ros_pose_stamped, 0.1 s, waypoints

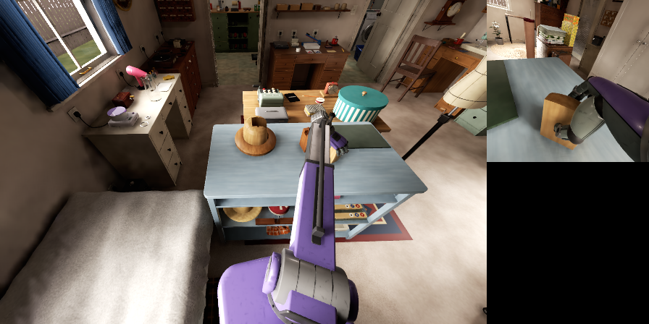R 600 -510 88, 14 -40 -91, -89 -45 7, 45, tips 16 16 122, 21 76 123, 4 77 122, -13 75 119, -28 74 108. Base. Head -12 49. Camera 30 148 755, 65 -13 -75, -20 -98 0
pose: {position: {x: 0.6001, y: -0.5101, z: 0.0880}, orientation: {x: 0.835, y: -0.505, z: 0.166, w: 0.140}}
gripper: {position: 0.0452}
thumb: {thumb_x: 0.0160, thumb_y: 0.0164, thumb_z: 0.1219}
index: {index_x: 0.0205, index_y: 0.0763, index_z: 0.1228}
middle: {middle_x: 0.0038, middle_y: 0.0770, middle_z: 0.1225}
ring: {ring_x: -0.0127, ring_y: 0.0748, ring_z: 0.1193}
little: {little_x: -0.0276, little_y: 0.0740, little_z: 0.1077}
base: {forward: 0.0000, left: 0.0000, turn_left: 0.000}
head: {pan: -0.201, tilt: 0.849}

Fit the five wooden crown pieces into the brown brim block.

pose: {position: {x: 0.5994, y: -0.5100, z: 0.1234}, orientation: {x: 0.838, y: -0.501, z: 0.170, w: 0.135}}
gripper: {position: 0.0305}
thumb: {thumb_x: 0.0167, thumb_y: 0.0411, thumb_z: 0.1150}
index: {index_x: 0.0202, index_y: 0.0624, index_z: 0.1209}
middle: {middle_x: 0.0041, middle_y: 0.0692, middle_z: 0.1211}
ring: {ring_x: -0.0124, ring_y: 0.0717, ring_z: 0.1188}
little: {little_x: -0.0275, little_y: 0.0724, little_z: 0.1081}
base: {forward: 0.0004, left: 0.0005, turn_left: 0.000}
head: {pan: -0.201, tilt: 0.844}
